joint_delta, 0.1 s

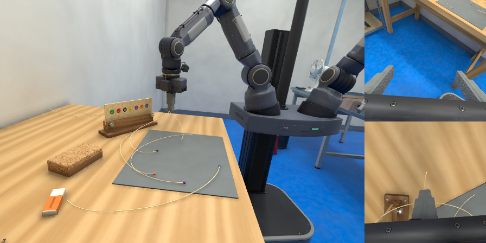R joints 96 16 35 98 -25 57 -14, 183 -583 874, -8 5 -100, 60 80 -1, 0. L joints -1 17 -5 128 66 35 57, 408 76 938, 32 -73 -60, -88 -46 10, 110. Torso joints 462. Camera 963 -636 1077, -94 12 -31, 11 99 7

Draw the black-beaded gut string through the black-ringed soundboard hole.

R456549511426445557413500
